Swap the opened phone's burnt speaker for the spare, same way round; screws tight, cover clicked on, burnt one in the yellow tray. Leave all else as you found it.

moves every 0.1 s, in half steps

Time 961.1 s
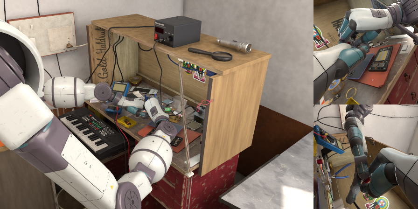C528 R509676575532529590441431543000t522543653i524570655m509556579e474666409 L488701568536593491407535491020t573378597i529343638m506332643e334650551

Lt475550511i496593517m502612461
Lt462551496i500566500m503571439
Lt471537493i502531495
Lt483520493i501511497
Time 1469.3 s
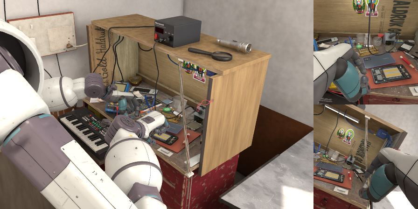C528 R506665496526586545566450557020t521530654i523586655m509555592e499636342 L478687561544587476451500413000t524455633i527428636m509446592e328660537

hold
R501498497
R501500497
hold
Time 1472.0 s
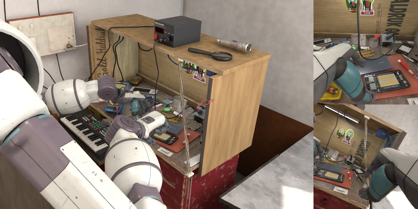C528 R506665495526585545566450557020t521530654i523586655m509555592e499636342 L492691563543587476451500413053t521490653i521388655m509446592e342663536

L539510508t500491500i500506500
L539510508t500497500i500509500
L539508508t500498500i500510500e537496505
L538510507500502500500t500498500i500501500e537494505
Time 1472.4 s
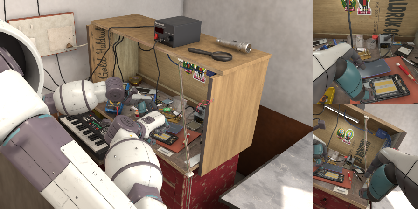C528 R506665495526585545566450557020t521530654i523586655m509555592e499636342 L500693565543587476451500413041t521484653i522399655m509446592e350663536

L539510508t501488499i501508500m500500497e537496502
L535512510t500499500i500502500m500500501e537498498
L533510514t500496500i500507500m499500500e533498500
L531506518t499505501i499499500m500500502e531496504
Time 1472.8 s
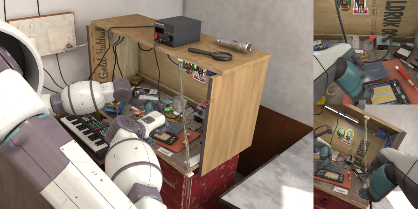C528 R506665495526585545566450557020t521530654i523586655m509555592e499636342 L507695567543587475450500413034t522479653i522403655m508446592e357662537

L525508524e528494506
L524506530t500504500e524492508
L522506534e525488510
L518508531e523490509
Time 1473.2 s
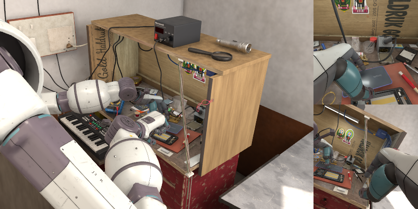C528 R506665495526585545566450557020t521530654i523586655m509555592e499636342 L512697573543587475450499413039t521483653i521402655m509446593e363660538

L511502521e513494506
Le504498502
hold
L500498500t500498500i500501500
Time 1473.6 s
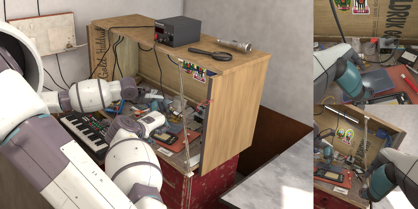C528 R506665495526585545566450557020t521530654i523586655m509555592e499636342 L513697575543587475450500413039t521483653i521402655m509446593e364659539

Lt500495500i500505500m500500499
Lt500498500i500502500m500499500
Lm500499500
Lm500500501
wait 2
L500502500
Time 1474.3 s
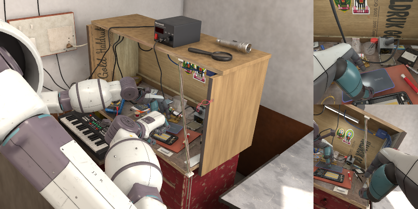C528 R506665495526585545566450557020t521530654i523586655m509555592e499636342 L513697575543587475450500413036t521481653i521404655m509446593e364659539

L500506500
L500510500
L498510501
L498510501
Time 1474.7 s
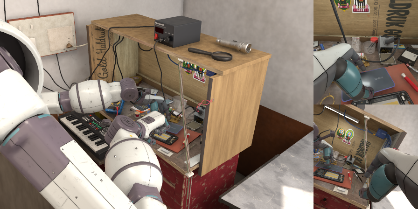C528 R506665495526585545566450557020t521530654i523586655m509555592e499636342 L513699575543587475450500413036t521481653i521404655m509446593e364660539

L498508501
L500506500
L500504500
L500506500
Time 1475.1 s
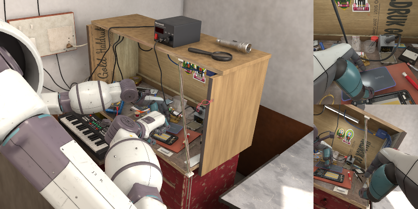C528 R506665495526585545566450557020t521530654i523586655m509555592e499636342 L513700575543587475450500413036t521481653i521404655m509446593e364660538

L500506500
L500506500
L500506500
L500506500
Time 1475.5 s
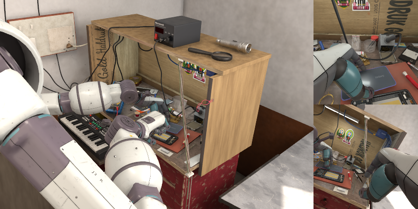C528 R506665495526585545566450557020t521530654i523586655m509555592e499636342 L513701575543587475450500413036t522481653i521404655m509446593e364660538

L500500500
hold
hold
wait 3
Lt499498500i500503500
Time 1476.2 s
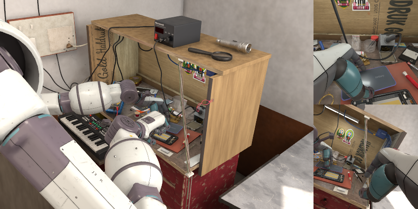C528 R506665495526585545566450557020t521530654i523586655m509555592e499636342 L513701575543587475450500413036t522481653i521404655m509446593e364660538

Lt500495500i501506500
hold
Lt500495500i501506500
Lt499496500i500505500
Lt499496500i500502500
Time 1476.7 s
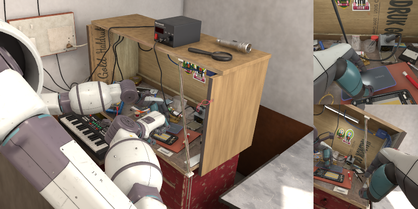C528 R506665495526585545566450557020t521530654i523586655m509555592e499636342 L513701575543587475450500413028t522476653i522409655m509446593e364660538

Lt499498499i500504499m500500499
Lt500494499i501509499m500500498
Lt500490498i501512498m500501496
Lm500501496
L499500498m500500496
Lm500500496
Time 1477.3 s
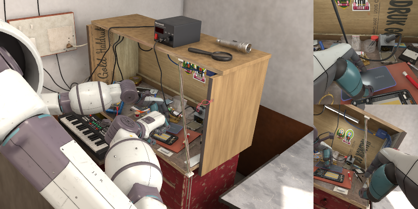C528 R506665495526585545566450557020t521530654i523586655m509555592e499636342 L513701575543587475450500413028t522476653i522410655m509446588e364660538

Lm500500496
hold
Lm500500496
hold
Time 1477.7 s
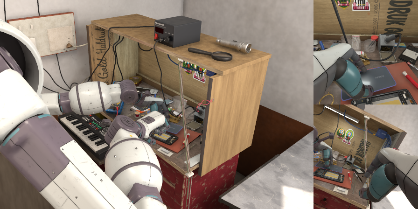C528 R506665495526585545566450557020t521530654i523586655m509555592e499636342 L513701575543587475450500413028t522476653i522410655m509446585e364660538

Lm500500496
L500498500
L500492500m500499498
L500484500
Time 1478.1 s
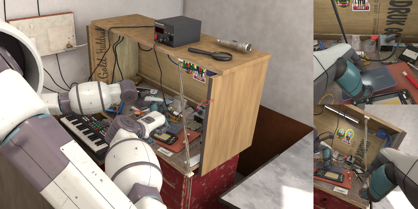C528 R506665495526585545566450557020t521530654i523586655m509555592e499636342 L513701575543587475450500413028t521477653i522410655m509446580e364660538

L500478500m500498499
L502478499
L499480496
L498482489
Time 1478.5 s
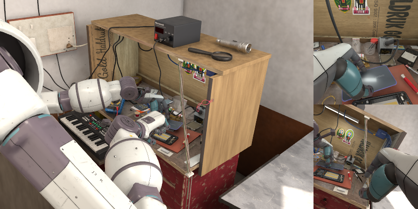C528 R506665495526585545566450557020t521530654i523586655m509555592e499636342 L513697575543587475450500413029t521477653i522410655m509444579e364659539

L493488474500504500500
L487496458500506500500
L485500448500506500500
L486500445500506500500
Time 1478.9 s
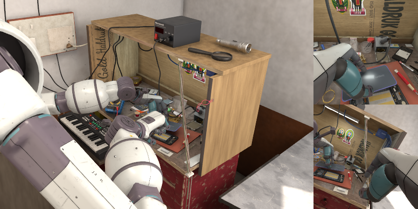C528 R506665495526585545566450557020t521530654i523586655m509555592e499636342 L511695569543587474448500414029t521477653i522410655m509444579e361661537

L486500445500508500500
L485504448498508501500e477506494
L487506458e482504495
L491510472500504500500
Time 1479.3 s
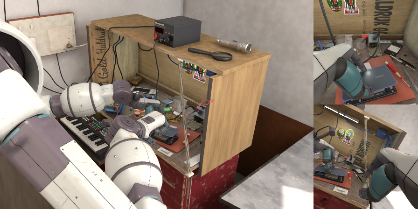C528 R506665495526585545566450557020t521530654i523586655m509555592e499636342 L508695558541587472444500417029t521477653i522410655m509444579e357663535

L495518484
L499520496
hold
L500504500
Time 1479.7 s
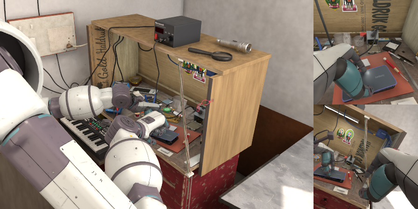C528 R506665495526585545566450557020t521530654i523586655m509555592e499636342 L507698555541587472443500418029t521477653i522410655m509444579e356664534

hold
hold
hold
hold
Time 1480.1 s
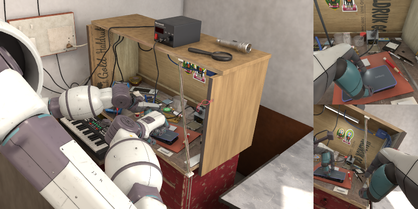C528 R506665495526585545566450557020t521530654i523586655m509555592e499636342 L507698555541587472443500418029t521477653i522410655m509444579e356664534

hold
hold
hold
hold
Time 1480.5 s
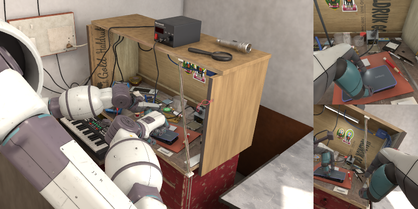C528 R506665495526585545566450557020t521530654i523586655m509555592e499636342 L507698555541587472443500418029t521477653i522410655m509444579e356664534

hold
hold
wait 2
L500502500
L500506500
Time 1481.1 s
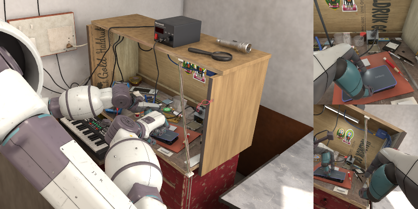C528 R506665495526585545566450557020t521530654i523586655m509555592e499636342 L507698555541587472443500418029t521477653i522410655m509444579e356664534

L500510500
L500510500
L500508500
L500508500
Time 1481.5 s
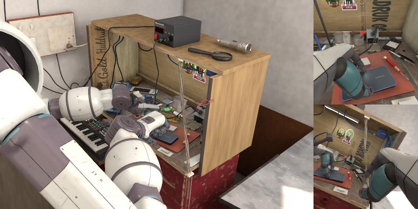C528 R506665495526585545566450557020t521530654i523586655m509555592e499636342 L507700555541587472443500418029t521477653i522410655m509444579e356664533

L500508500
L500508500
L500500500
hold
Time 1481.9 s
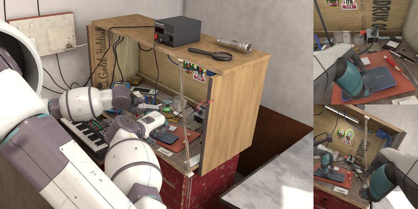C528 R506665495526585545566450557020t521530654i523586655m509555592e499636342 L507700555541587472443500418029t522476653i522410655m509444579e356664533

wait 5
L500502500
hold
L500504500
L500506500
L500500500
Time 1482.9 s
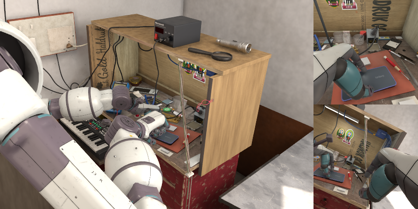C528 R506665495526585545566450557020t521530654i523586655m509555592e499635342 L507700555541587472443500418029t522476653i522410655m509444579e356664533

hold
hold
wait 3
Lt500490499
Lt500493499i501507498m500501503
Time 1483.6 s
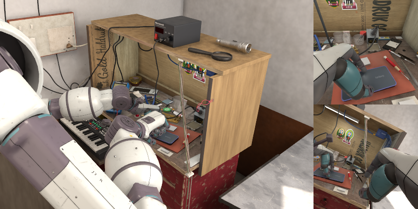C528 R506665495526585545566450557020t521530654i523586655m509555592e499636342 L507700555541587472443500418029t522477653i522410655m509444579e356664533

Lt500499500i500500499m500500507
Lt500502500i500495500m500501512
Lt500503500i500494500m500501510
hold
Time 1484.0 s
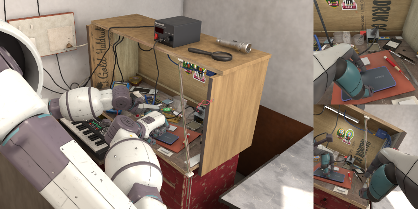C528 R506665495526585545566450557020t521530654i523586655m509555592e499636342 L507700555541587472443500418032t522478653i522406655m509446590e356664533

Lm500500502
Li499500500
hold
Li500501500
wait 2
L503496498
L505492497
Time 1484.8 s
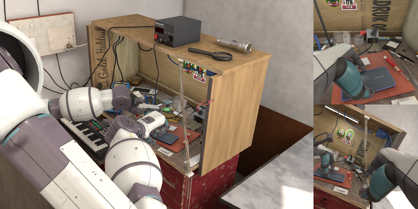C528 R506665495526585545566450557020t521530654i523586655m509555592e499636342 L507700555541587472443500418034t522480653i522405655m509446592e356664533

L505488497
L503490498
hold
hold
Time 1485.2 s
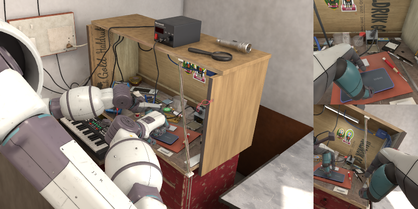C528 R506665495526585545566450557020t521530654i523586655m509555592e499636342 L508698554541587472443500418034t522480653i522405655m509446592e357664533

L500498500t500498500i500502500
Lt499495500i500505500
Lt500491500i501508500
Lt500489500i501510500
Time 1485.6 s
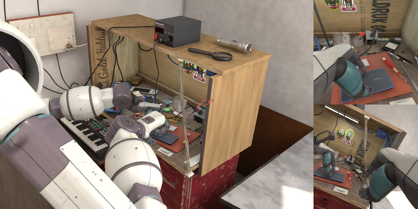C528 R506665495526585545566450557020t521530654i523586655m509555592e499636342 L508698554541587472443500418024t521473653i522411655m509446592e357664533

Lt500489500i501511500
Lt500490500i501511500
Lt500499500i500502500
Lt500491498i501509498m500500498
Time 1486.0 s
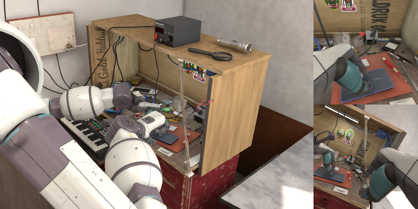C528 R506665495526585545566450557020t521530654i523586655m509555592e499636342 L508698554541587472443500418011t522464653i523421655m509446592e357664533

Lt500499500i500502500m500500501
Lt500497500i500502500
Lt500495499i500504499m499500500
Lt500500501i500500501m499500500
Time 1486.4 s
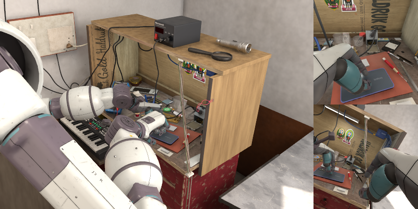C528 R506665495526585545566450557020t521530654i523586655m509555592e499636342 L508698554541587472443500418002t522458652i524427654m508446592e357664533

Lt500498500i500501500
Lt501491498i502508498m500500497
Lt500501500i500499500m501500500
hold
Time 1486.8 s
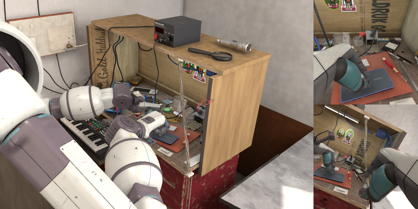C528 R506665495526585545566450557020t521530654i523586655m509555592e499636342 L508698554541587472443500418000t522456652i525428654m509446591e357664533

Lt499505501m500500502
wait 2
L500502500
L500504500
L500506500
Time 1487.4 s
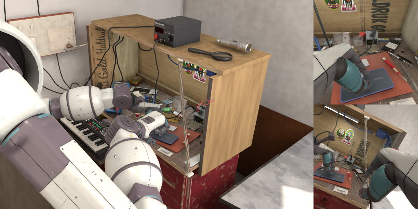C528 R506665495526585545566450557020t521530654i523586655m509555592e499636342 L508698554541587472443500418004t521459653i524425655m508446593e357664533

L500506500
L500506500
L500506500
L500506500
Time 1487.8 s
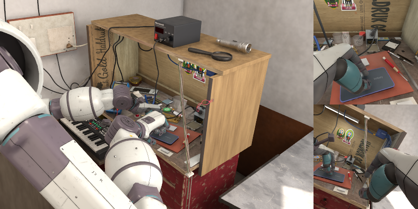C528 R506665495526585545566450557020t521530654i523586655m509555592e499636342 L508699554541587472443500418004t521459653i524425655m508446593e357664533

L500506500
L500508500t500501500
L500510500
L500512500
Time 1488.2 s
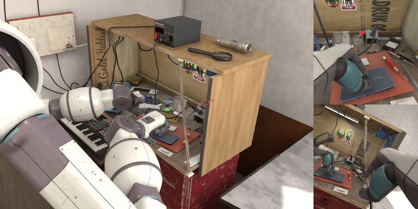C528 R506665495526585545566450557020t521530654i523586655m509555592e499635342 L508700555541587472443500418004t522459653i524425655m508446593e357664533

L502514499
L502514499
L502516499t498501501
L502520499t498502501
L502522499t497502501
L502524499
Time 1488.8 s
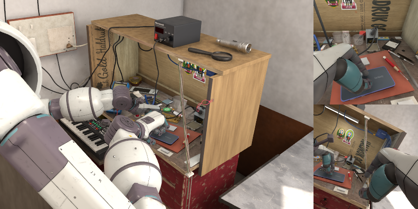C528 R505665495526585545566450557020t521530654i523586655m509555592e499636342 L508700555541587471443500418003t524458653i524425655m508446593e357664533

L503524498t496503501
L503526498t495503501
L503528498
R504502502 L504504502500500500500t494504501
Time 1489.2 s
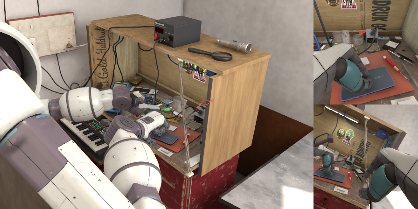C528 R505665495526585545566450557020t521530654i523586655m509555592e499636342 L508700555541586471443500418002t524458653i524425655m508446593e357664533

L504504499
L504504499t493505500
hold
Lt495503500
